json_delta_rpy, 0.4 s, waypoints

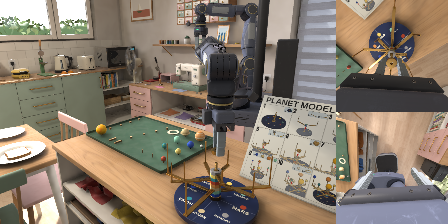R 353 -131 1247, 0 0 -100, 0 -100 0, 110. L -45 800 1017, 0 0 -100, -51 86 0, 30. Base. Camera -215 1416 1317, 45 -85 -29, -89 -46 -3

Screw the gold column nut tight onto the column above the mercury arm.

{"right": {"rotation": {"roll": 0.1, "pitch": 0.0, "yaw": 0.0}}, "left": {"position": {"x": 0.0, "y": 0.5, "z": -11.3}, "grip": 0.00}, "base": {"forward": -0.1, "left": -0.1, "turn_left": 0.0}}
